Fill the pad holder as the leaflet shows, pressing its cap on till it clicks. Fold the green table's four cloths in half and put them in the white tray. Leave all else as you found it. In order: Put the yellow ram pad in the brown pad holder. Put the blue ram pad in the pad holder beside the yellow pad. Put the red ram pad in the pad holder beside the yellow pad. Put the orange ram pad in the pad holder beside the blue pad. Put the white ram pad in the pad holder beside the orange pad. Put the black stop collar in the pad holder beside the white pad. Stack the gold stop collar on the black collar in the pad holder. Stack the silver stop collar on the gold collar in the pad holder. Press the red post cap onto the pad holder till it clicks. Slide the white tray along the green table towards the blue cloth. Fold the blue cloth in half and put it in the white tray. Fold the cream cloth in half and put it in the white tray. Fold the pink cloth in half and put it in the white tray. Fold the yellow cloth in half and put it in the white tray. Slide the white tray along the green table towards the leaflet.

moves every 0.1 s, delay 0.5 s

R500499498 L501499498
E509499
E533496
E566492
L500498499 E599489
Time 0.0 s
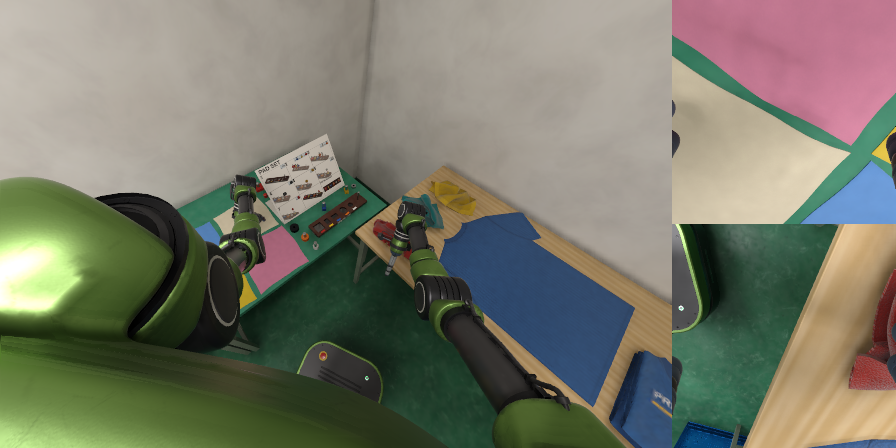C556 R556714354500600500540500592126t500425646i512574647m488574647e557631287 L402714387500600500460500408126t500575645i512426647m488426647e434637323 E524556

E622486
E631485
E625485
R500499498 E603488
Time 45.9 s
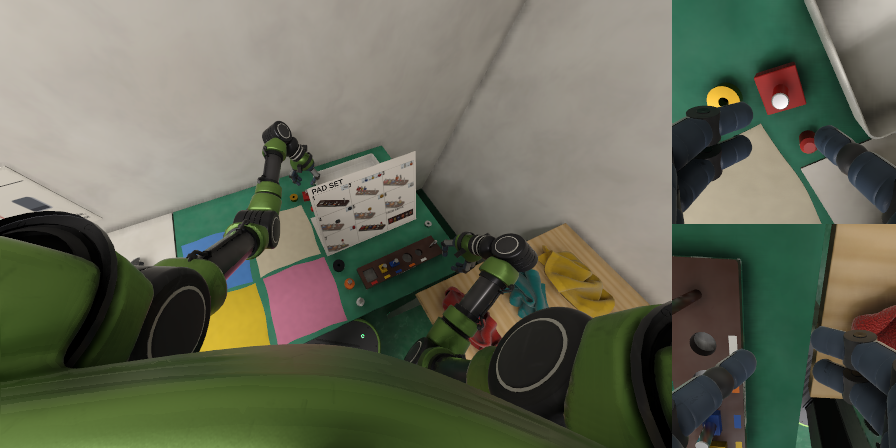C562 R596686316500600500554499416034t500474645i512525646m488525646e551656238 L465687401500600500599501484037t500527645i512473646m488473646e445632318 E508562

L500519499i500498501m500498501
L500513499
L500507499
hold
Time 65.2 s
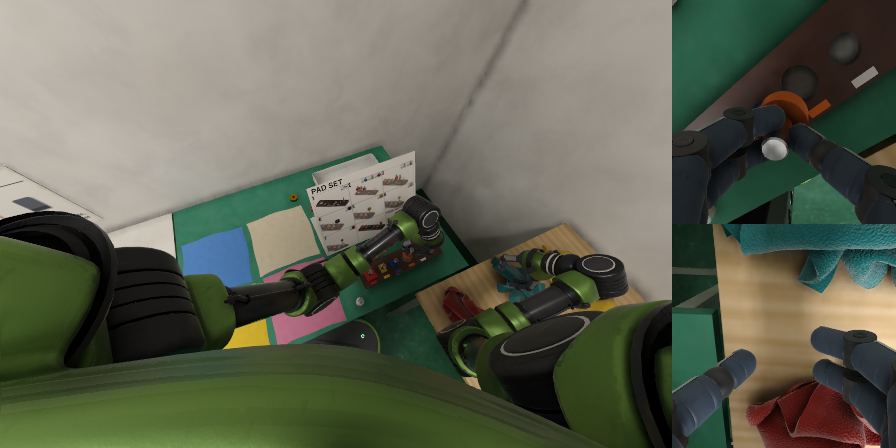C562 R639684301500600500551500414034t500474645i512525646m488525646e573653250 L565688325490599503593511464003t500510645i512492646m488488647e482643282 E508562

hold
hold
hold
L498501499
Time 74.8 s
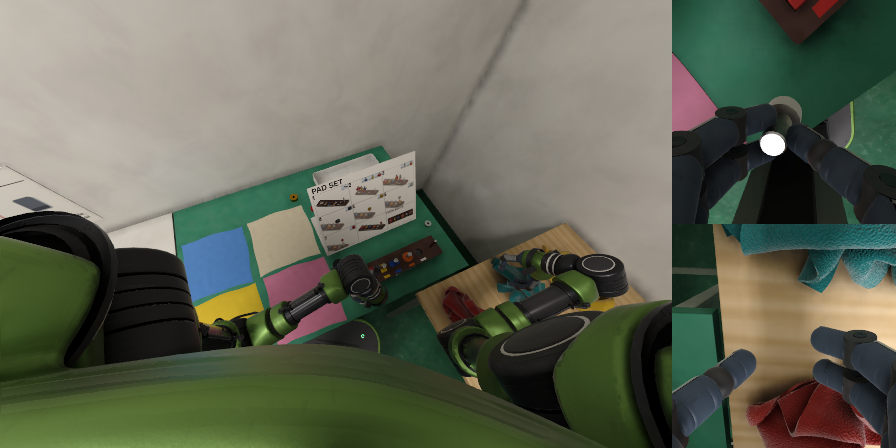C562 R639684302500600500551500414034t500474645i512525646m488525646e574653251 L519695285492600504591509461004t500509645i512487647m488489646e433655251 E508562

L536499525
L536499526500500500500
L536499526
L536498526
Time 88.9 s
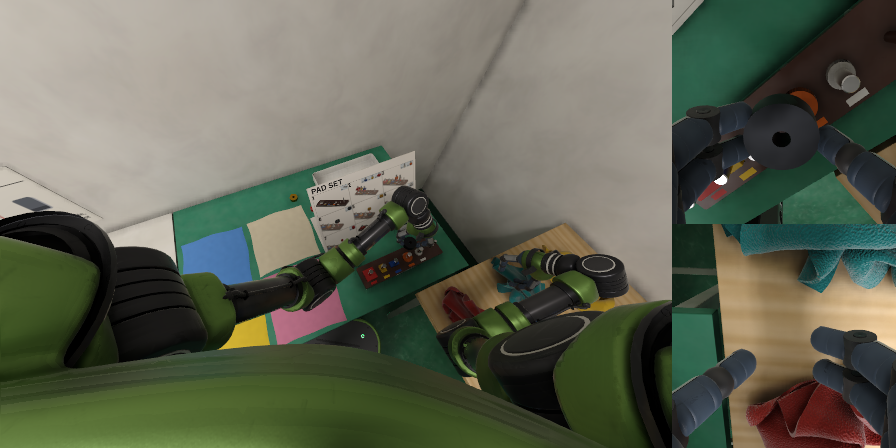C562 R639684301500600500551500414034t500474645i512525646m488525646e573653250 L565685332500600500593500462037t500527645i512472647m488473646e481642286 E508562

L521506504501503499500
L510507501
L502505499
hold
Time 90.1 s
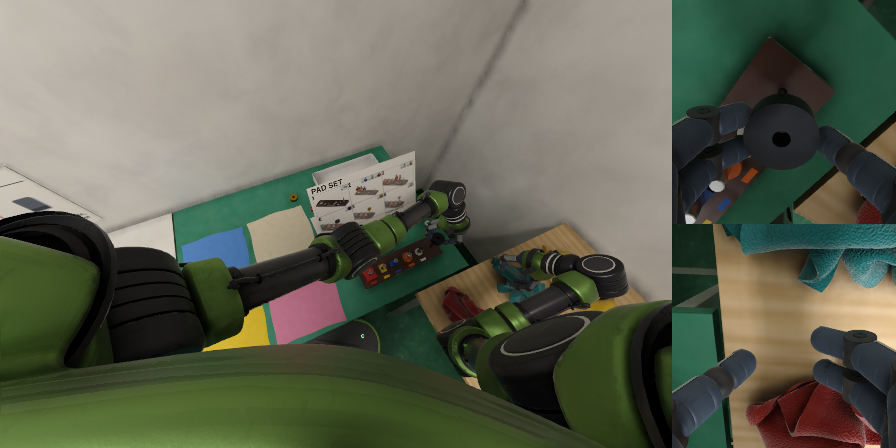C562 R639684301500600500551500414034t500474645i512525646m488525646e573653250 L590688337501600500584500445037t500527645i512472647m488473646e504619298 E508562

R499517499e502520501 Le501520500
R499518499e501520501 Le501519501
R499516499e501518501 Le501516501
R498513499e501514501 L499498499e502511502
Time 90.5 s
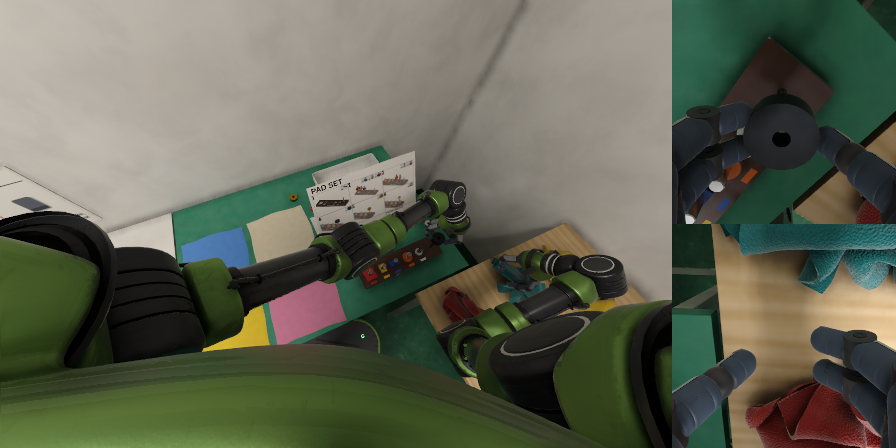C562 R639684301500600500551500414034t500474645i512525646m488525646e573652250 L590687337501600500584500445037t500527645i512472647m488473646e504618298 E508562

R498507499e501508501 Le502505502
hold
hold
hold
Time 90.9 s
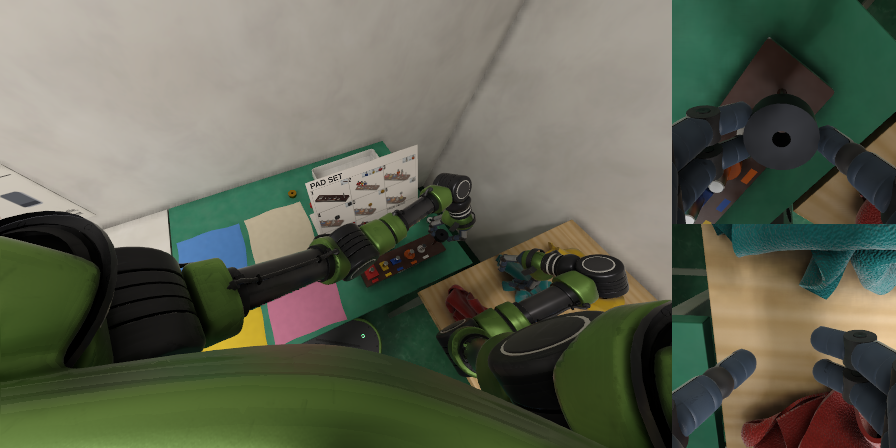C562 R639684301500600500551500414034t500474645i512525646m488525646e573652250 L590679337501600500584500445037t500527645i512472647m488473646e503619297 E508562

L498500499500499500500
L498501500501497501500
L499503500501496501500
L499503499502495501500
L499504499
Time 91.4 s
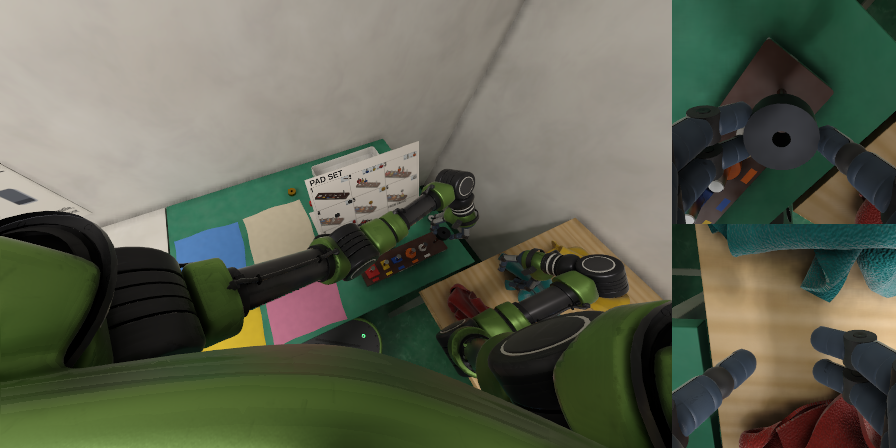C562 R639684301500600500551500414034t500474645i512525646m488525646e573653250 L590677337501600500584500445037t500527645i512472647m488473646e504620297 E508562

L499504498
L499505499500499500500
L499505499
L499505499
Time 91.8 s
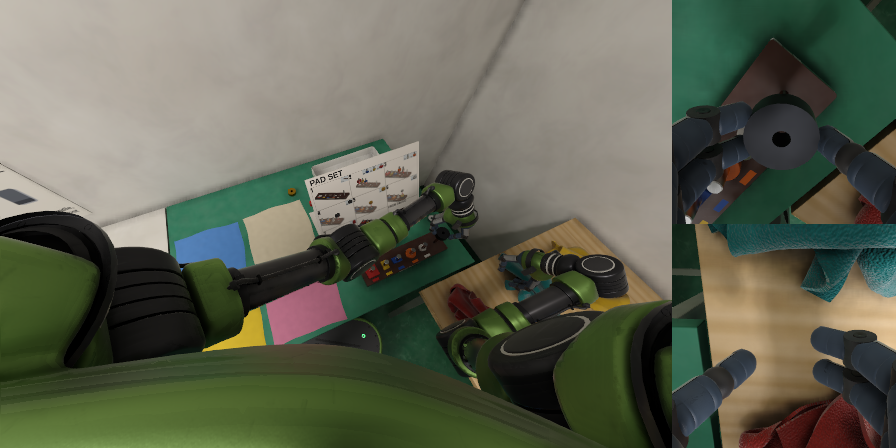C562 R638684301500600500551500414034t500474645i512525646m488525646e573653250 L590678337499600501585501448037t500527645i512472647m488473646e504620297 E508562

L498505499
L498505499
L498506499
L499505499
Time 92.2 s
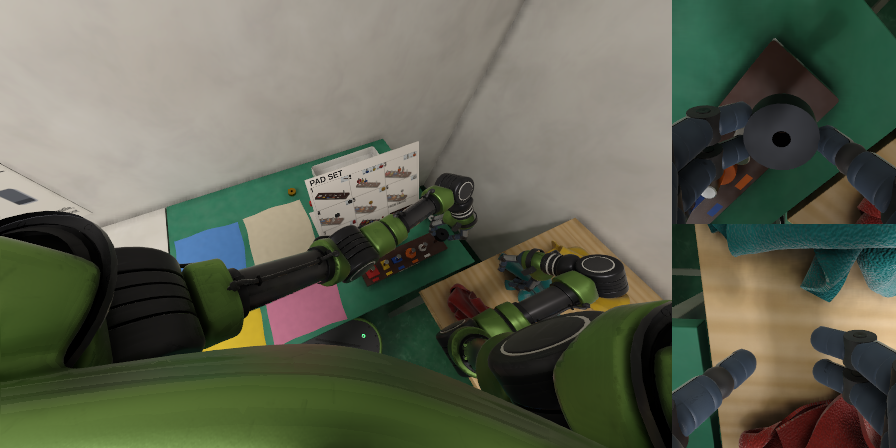C562 R638684301500600500551500414034t500474645i512525646m488525646e573653250 L590680337499600502587502451037t500527645i512472647m488473646e503621296 E508562

L499505499
L499505499
L499505499
L499505499
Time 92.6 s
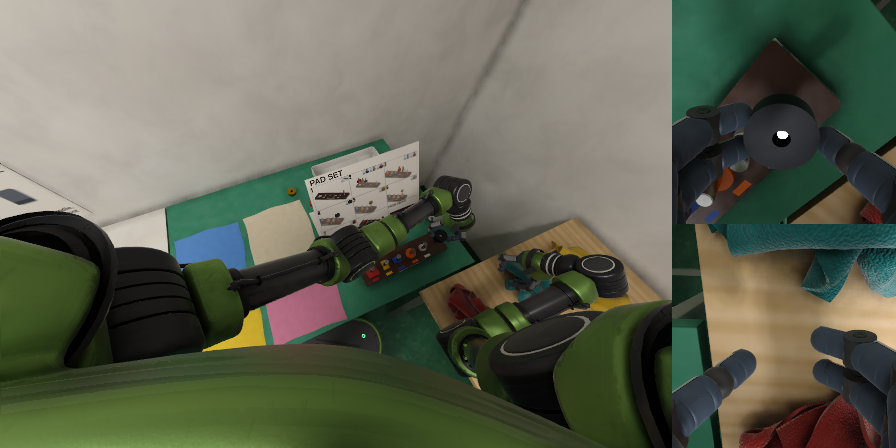C562 R638684301500600500551500414034t500474645i512525646m488525646e573653250 L590682337499600502587502451037t500527645i512472647m488473646e503621297 E508562

L499505499
L498505499
L499505499
L499505499
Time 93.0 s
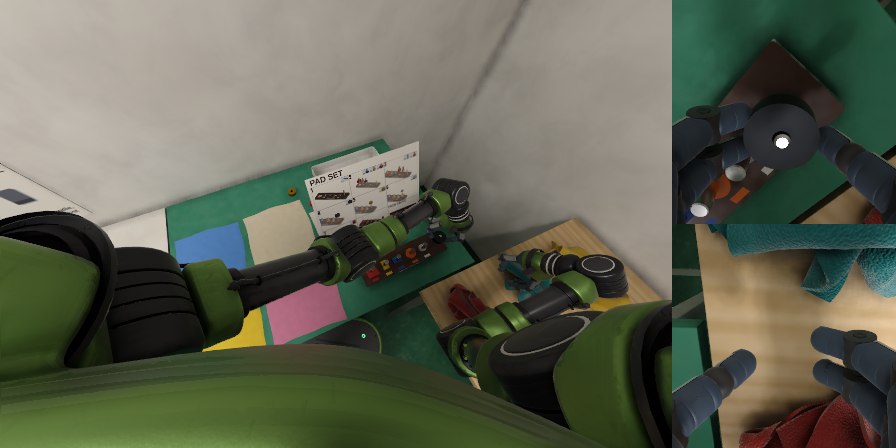C562 R638684301500600500551500414034t500474645i512525646m488525646e573653250 L590685337499600502587502451037t500527645i512472647m488473646e504620297 E508562

L499505499
L499505499
L498505498
L498505498
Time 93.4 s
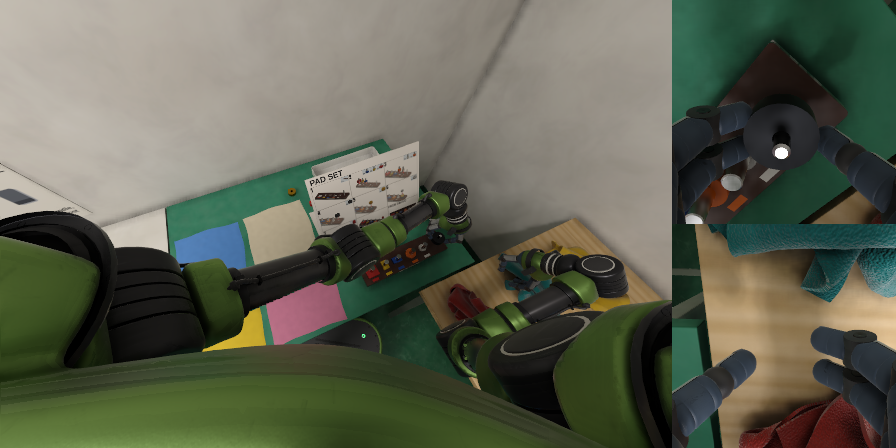C562 R638684301500600500551500414034t500474645i512525646m488525646e573653250 L590687337499600502587502451037t500527645i512472647m488473646e504620297 E508562

L498505499
L499505499
L499505499
L499505499
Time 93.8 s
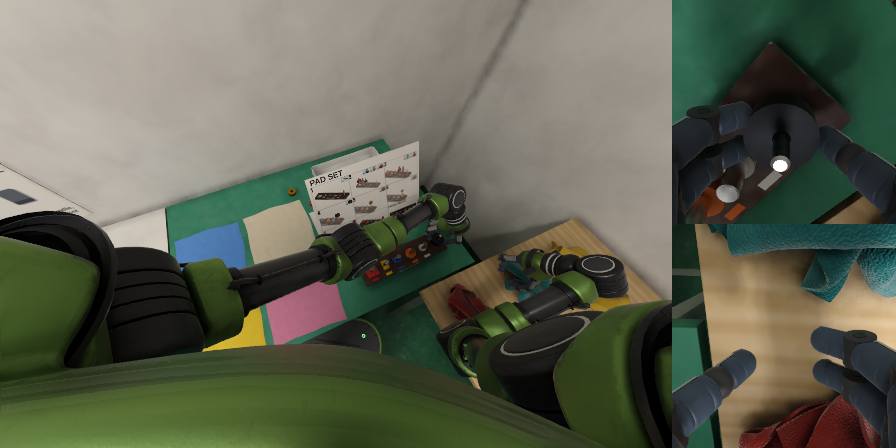C562 R638684301500600500551500414034t500474645i512525646m488525646e573653250 L590690337499600502587502451037t500527645i512472647m488473646e504619297 E508562

L498505499
L498505499t500486497i500514496
L498505499
L498498499
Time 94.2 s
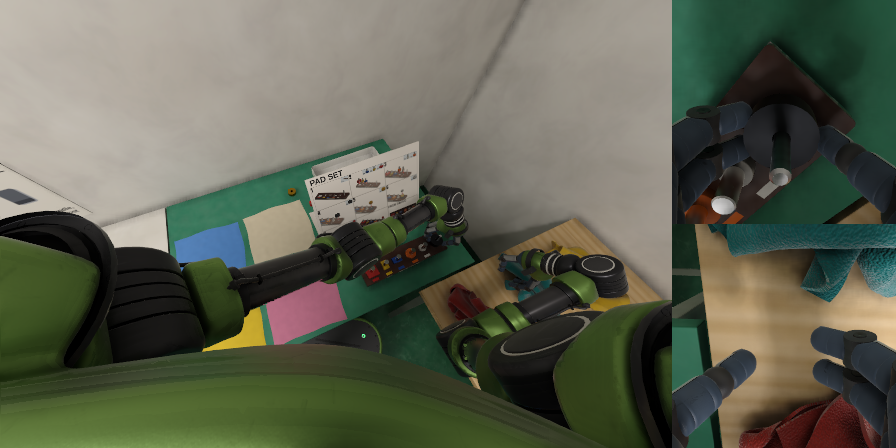C562 R638684301500600500551500414034t500474645i512525646m488525646e573653250 L590692337499600502587502451037t500527645i512472647m488473646e505619297 E508562

hold
hold
hold
hold
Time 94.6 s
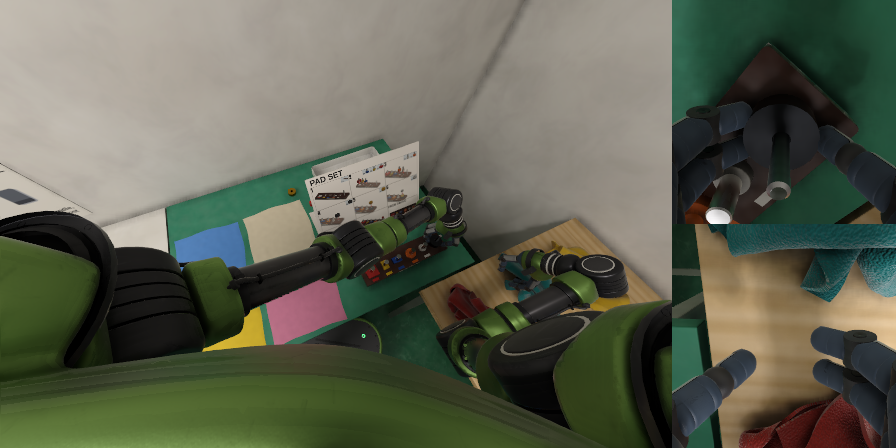C562 R639684301500600500551500414034t500474645i512525646m488525646e573653250 L590694337499600502587502451037t500527645i512472647m488473646e505618298 E508562

hold
Lt500489497i500510497m500509497
Lt500496499i500503499m500503499
Lt500501500i500499500m500499500
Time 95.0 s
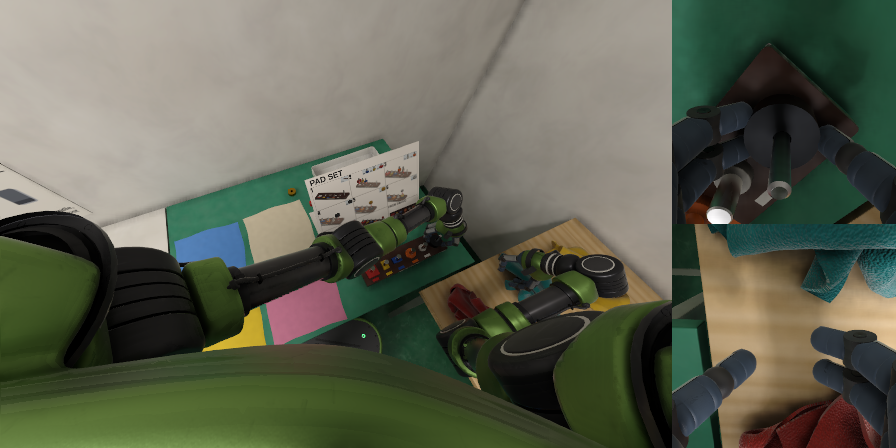C562 R639684301500600500551500414034t500474645i512525646m488525646e573653250 L590694337499600502587502451037t500528646i512473646m488474646e505618298 E508562

Lt500502500i500498500m500498500
Lt500503500i500497500m500497500
Lt500504500i500496500m500496500
Lt500508500i500493500m500492500
hold
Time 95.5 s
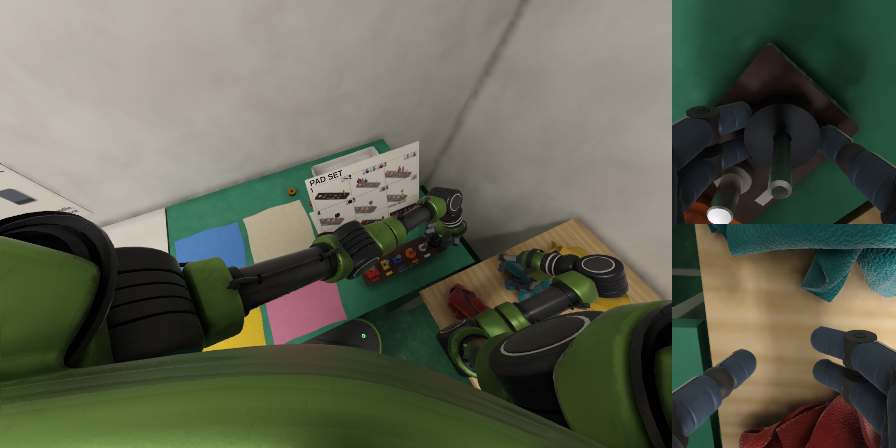C562 R639684301500600500551500414034t500474645i512525646m488525646e573653250 L590694337499600502587502451039t500528646i512472646m488473646e505618298 E508562

L499499499
hold
hold
hold
hold
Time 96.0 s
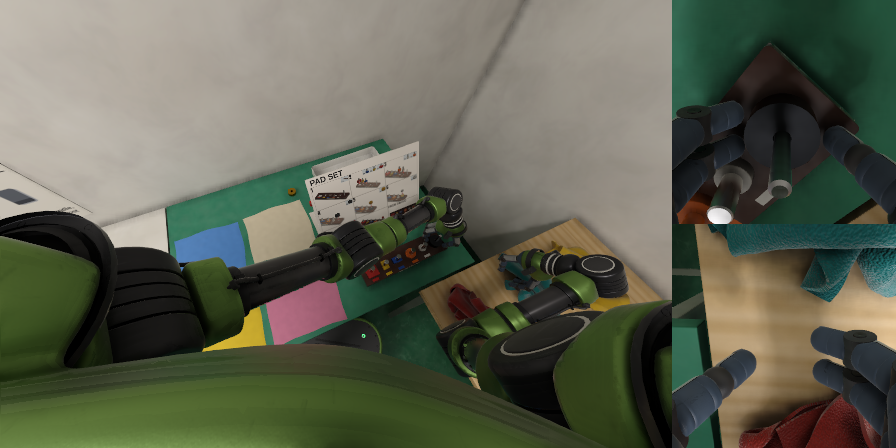C562 R639684301500600500551500414034t500474645i512525646m488525646e573653250 L590694337499600502587502451052t500535646i512466647m488466646e505618298 E508562

hold
L498498499
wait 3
L498493498
L498485498
L498472498
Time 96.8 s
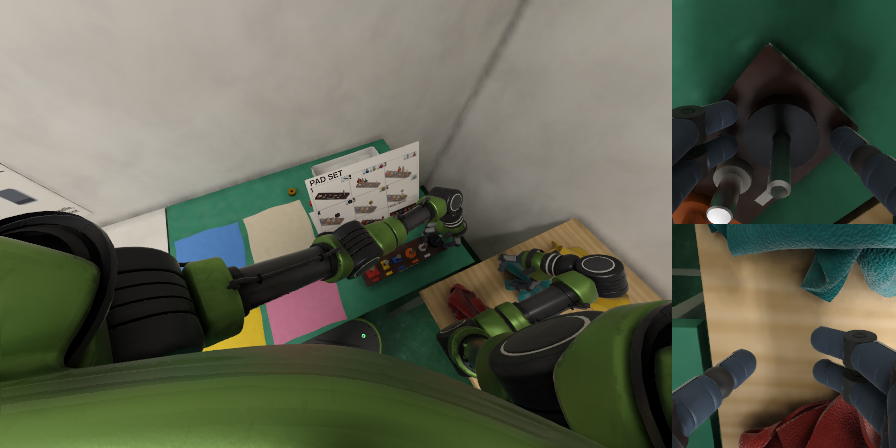C562 R639684301500600500551500414034t500474645i512525646m488525646e573653250 L590694337499600502587502451057t500538646i512463646m488463646e505618298 E508562

L495463498
L486458495500498500500
L473461492500496500500
L460472488500493500500
L451486485500490500500
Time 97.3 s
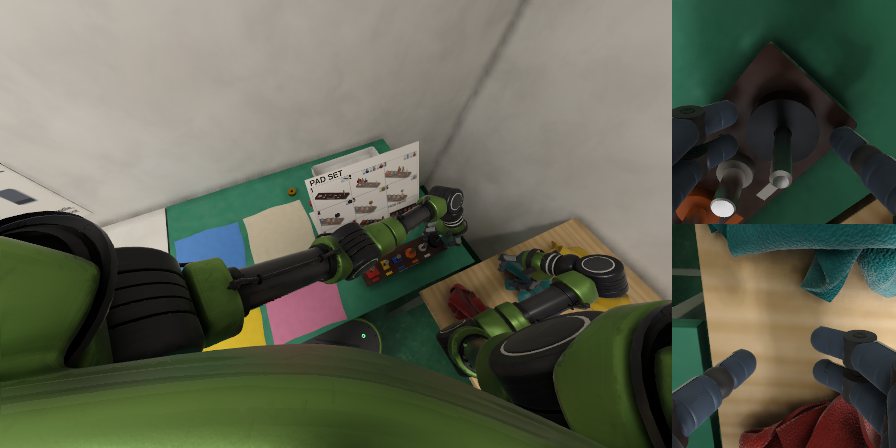C562 R638684301500600500551500414034t500474645i512525646m488525646e573653250 L590692337499600502587502451057t500538646i512463646m488463646e504619297 E508562

L445497483499489501500
L443502483499488501500
L444503483499488500500
L444504483499488500500
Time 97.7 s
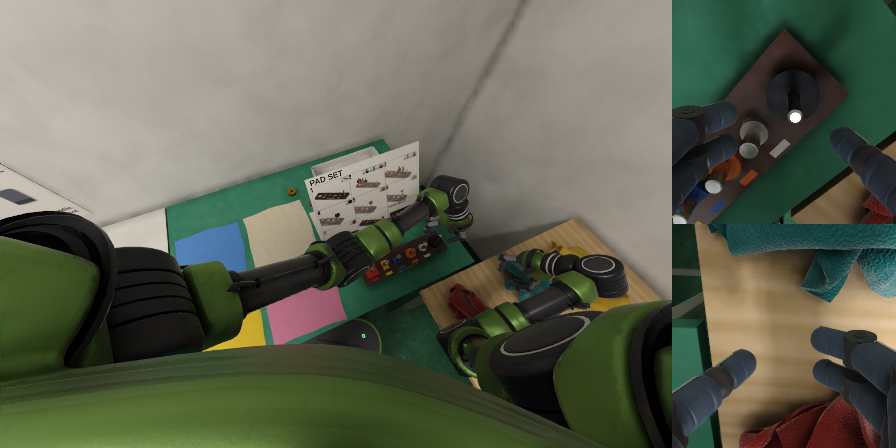C562 R638684301500600500551500414034t500474645i512525646m488525646e573653250 L586678336499600502588501452058t500538646i512463646m488463646e499626294 E508562

L444504483499488500500
L444504483499488501500
L444504483500488501500
L444504483500488501500
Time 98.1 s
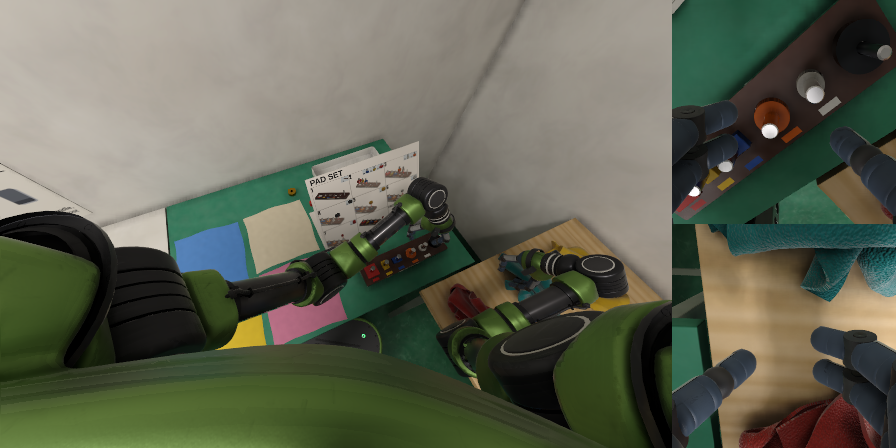C562 R639684301500600500551500414034t500474645i512525646m488525646e573653250 L568675330500600502593501464058t500538646i512463646m488463646e484640286 E508562

L444504483500488500500
L444503483499488500500
L444504485499488500500
L444504488499488500500
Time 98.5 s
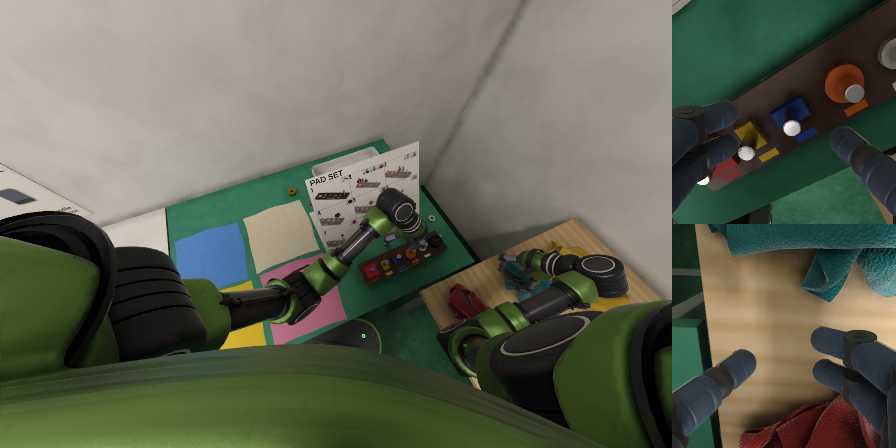C562 R639684301500600500551500414034t500474645i512525646m488525646e573653250 L551676325500600501597500477058t500538646i512463646m488463646e468650277 E508562

L443505492500489501500
L443505496500489501500
L443506499500490501500
L443506502500490500500
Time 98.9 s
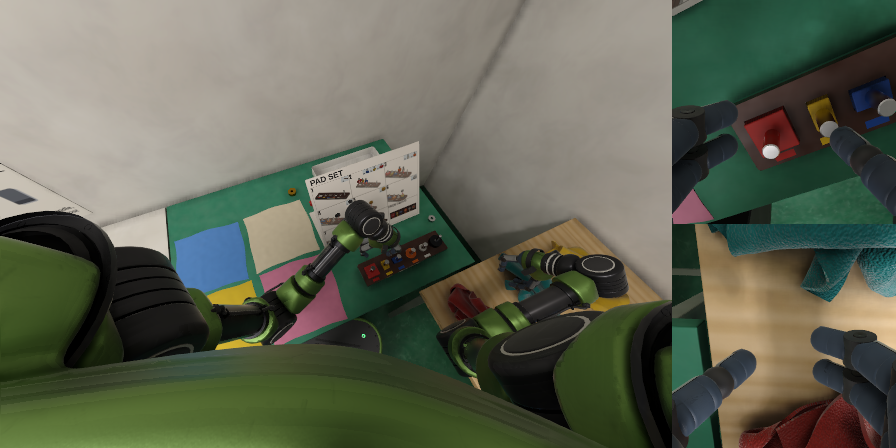C562 R639684301500600500551500414034t500474645i512525646m488525646e573653250 L529678319500600501600500493058t500538646i512463646m488463646e452655265 E508562

L443506503500490501500
L443506504500490501500
L443507504501491501500
L443507505501491501500
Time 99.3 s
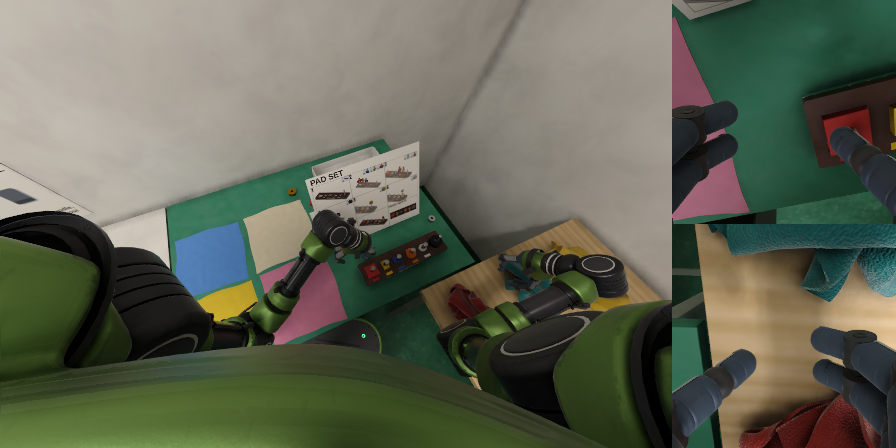C562 R639684302500600500551500414034t500474645i512525646m488525646e574653251 L511679316500600500600500506058t500538646i512463646m488463646e440656252 E508562

L443507509500490501500
L445506514500491501500
L451505525500494501500
L458504535500498501500
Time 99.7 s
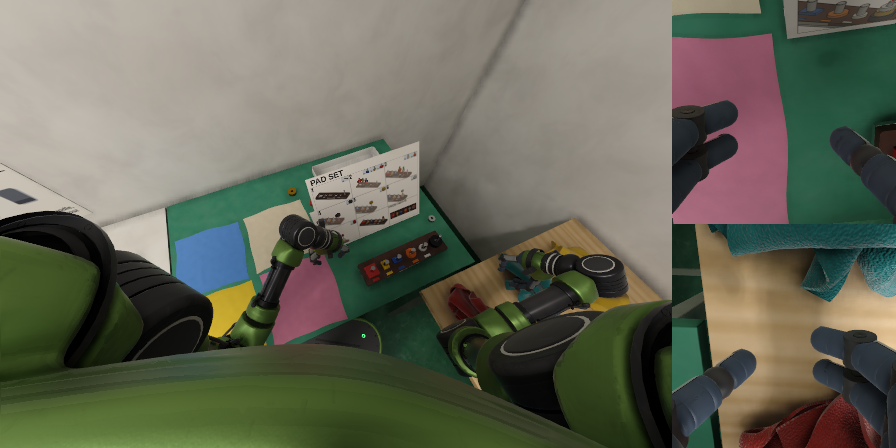C562 R639684302500600500551500414034t500474645i512525646m488525646e574653251 L488682317500600500598500521058t500538646i512463646m488463646e435654240 E508562

L466502544500501501500
L471501549500503501500
L475500552
L477500552501503500500
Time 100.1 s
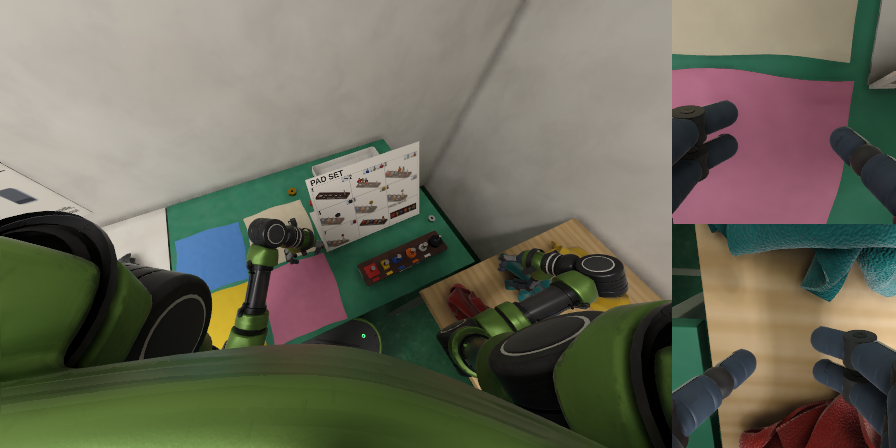C562 R639684302500600500551500414034t500474645i512525646m488525646e574653251 L468684320501600500595499532058t500538646i512463646m488463646e440653233 E508562

L477500552501503500500
L477500552501503500500
L477500552500503501500
L479500552500503501500
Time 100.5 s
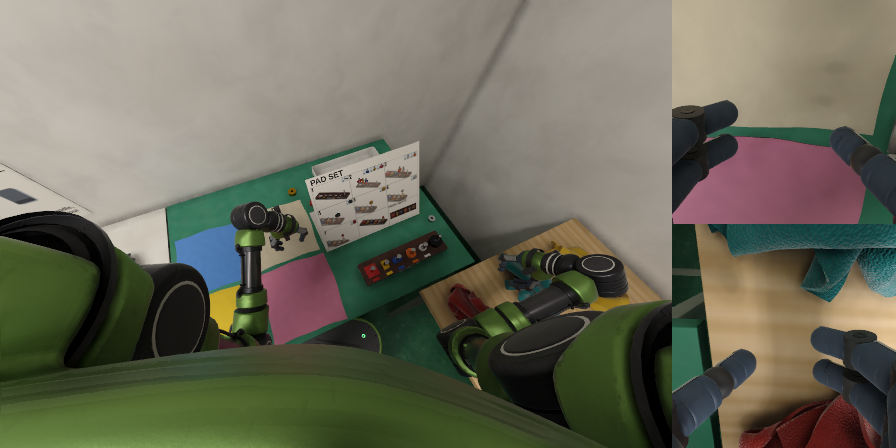C562 R639684302500600500551500414034t500474645i512525646m488525646e574653251 L455685335500600500595500533058t500538646i512463647m488463646e444655247 E508562

L482500553501503500500
L488501554501503500500
L498502554501506500500
L507503554501510500500
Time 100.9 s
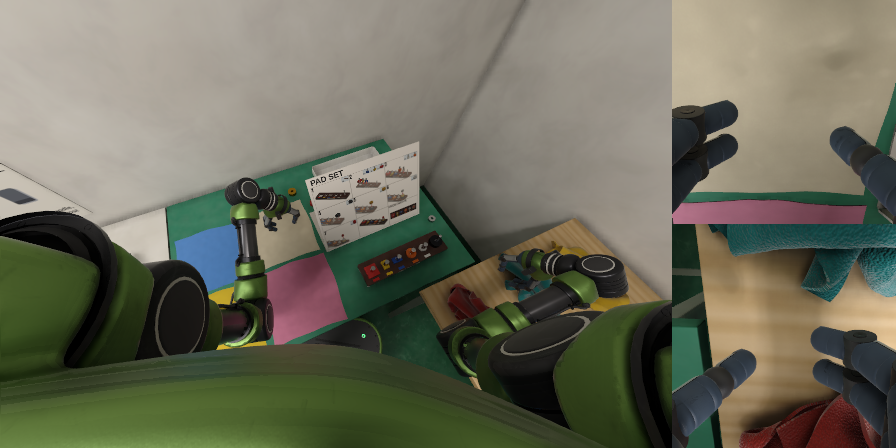C562 R639684301500600500551500414034t500474645i512525646m488525646e574653250 L447686354501600500596499529058t500538646i512463646m488463646e441655267 E508562

L515506552501512500500
L520511548501512500500
L518520537501509500500
L513527525
